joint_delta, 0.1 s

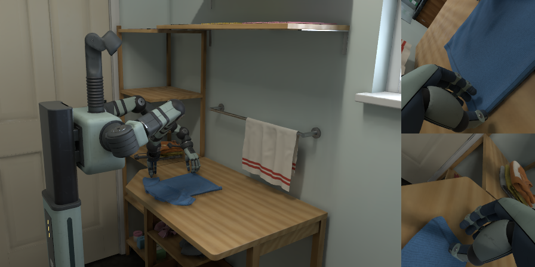R joints 109 -14 52 97 21 13 -46, 381 180 30, 1 -2 -100, 40 92 -1, 24, tips 13 21 104, 18 57 105, 3 58 105, -11 58 102. L joints 102 15 22 60 -17 -46 -84, 584 122 30, -1 0 -100, -5 100 0, 24, tips 13 -21 105, 17 -58 105, 4 -58 105, -11 -58 102. Torso joints 670. Base. Camera -462 -1492 726, 55 80 -25, 83 -56 1

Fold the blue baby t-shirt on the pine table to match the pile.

R492496494495495504496501t500500500i500500500m500500500r500500500 L492499500494498502498499t500500500i500499500m500500500r500500500 B500500500
